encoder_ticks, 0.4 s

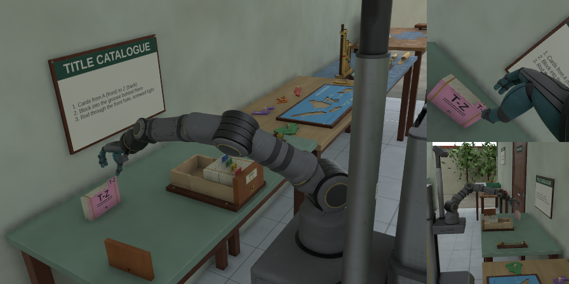R joints 133 -49 124 76 69 22 -33, 692 125 141, 33 2 -94, 94 4 33, 43, tips 13 12 105, 18 67 105, 3 68 105. Torso joints 501. Base. Camera -227 832 677, 55 -74 -39, -82 -57 -7
3564,1486,3458,2915,2837,2297,1667,43,13,12,105,18,67,105,3,68,105,501,0,0,2048

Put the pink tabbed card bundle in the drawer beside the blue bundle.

3586,1365,3422,2763,2816,2324,1804,44,13,11,105,18,68,105,3,68,105,501,0,0,2048
